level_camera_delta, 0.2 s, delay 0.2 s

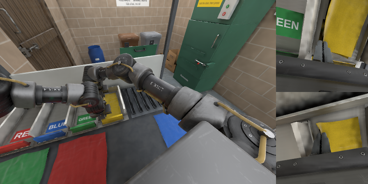R -284 536 530, -11 94 32, 95 0 32, 2. L -225 535 347, -11 94 32, 95 0 32, 2. Base. Head -32 43. Camera 564, 0 68 73, 100 0 0

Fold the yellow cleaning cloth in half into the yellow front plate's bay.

R494506498500500500498 L495507498500500500498 B500500500 E501500
